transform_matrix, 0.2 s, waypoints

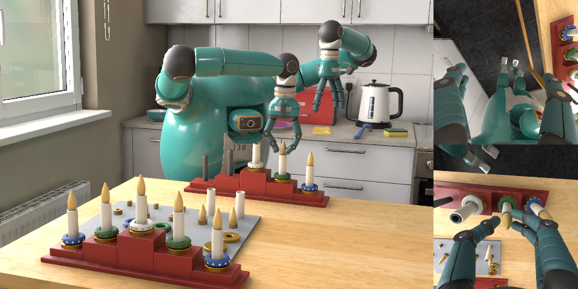R 413 -106 154, -2 0 -100, 76 65 -1, 17, tips 0 -18 146, 12 17 147, -12 17 146. L 350 155 251, 1 0 -100, 19 -98 0, 126, tips 0 75 145, 12 -74 147, -12 -74 147. Base. Camera 1485 -1167 467, -78 60 -20, 61 79 1
right matrix: -0.652 0.758 -0.015 0.413 0.758 0.652 0.001 -0.106 0.010 -0.011 -1.000 0.154; gripper: 0.017; thumb: 0.000 -0.018 0.146; index: 0.012 0.017 0.147; middle: -0.012 0.017 0.146
left matrix: 0.981 0.193 0.014 0.350 0.193 -0.981 -0.002 0.155 0.013 0.004 -1.000 0.251; gripper: 0.126; thumb: 0.000 0.075 0.145; index: 0.012 -0.074 0.147; middle: -0.012 -0.074 0.147
base: 0.000 0.000 0.000

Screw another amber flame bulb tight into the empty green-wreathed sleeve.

right matrix: -0.680 0.733 -0.016 0.413 0.733 0.680 0.001 -0.106 0.011 -0.011 -1.000 0.154; index: 0.012 0.017 0.146
left matrix: 0.981 0.193 0.013 0.350 0.193 -0.981 -0.002 0.155 0.013 0.004 -1.000 0.251
